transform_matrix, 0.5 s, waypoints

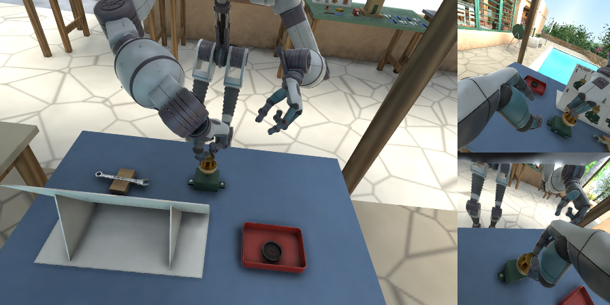R 713 173 140, 0 -1 -100, -87 50 -1, 0, tips 24 44 133, 27 73 135, 8 54 91. L 570 317 196, 54 -54 -64, -71 -71 0, 26, tips 22 -26 153, 22 -90 155, 9 -54 92. Camera 1274 306 716, -71 -10 -69, -23 97 10
right matrix: -0.495 -0.869 0.003 0.713 -0.869 0.495 -0.007 0.173 0.005 -0.006 -1.000 0.140; gripper: 0.000; thumb: 0.024 0.044 0.133; index: 0.027 0.073 0.135; middle: 0.008 0.054 0.091
left matrix: 0.450 -0.709 0.543 0.570 -0.457 -0.705 -0.542 0.317 0.767 -0.004 -0.642 0.196; gripper: 0.026; thumb: 0.022 -0.026 0.153; index: 0.022 -0.090 0.155; middle: 0.009 -0.054 0.092

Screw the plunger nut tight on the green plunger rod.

right matrix: -0.991 -0.133 0.009 0.714 -0.133 0.991 0.000 0.171 -0.009 -0.001 -1.000 0.140; thumb: 0.025 0.052 0.130; index: 0.028 0.067 0.132; middle: 0.008 0.054 0.083
left matrix: 0.450 -0.709 0.543 0.570 -0.458 -0.706 -0.540 0.316 0.766 -0.006 -0.642 0.197
